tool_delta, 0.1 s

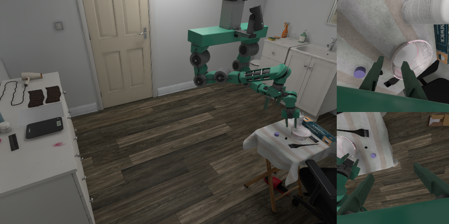R 691 755 1229, 0 100 0, -89 0 -45, 104. L 923 979 1293, 25 95 -16, 80 -30 -52, 44. Base. Camera 1704, 0 55 84, 100 0 0

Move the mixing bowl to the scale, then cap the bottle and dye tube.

L500501524500500501500
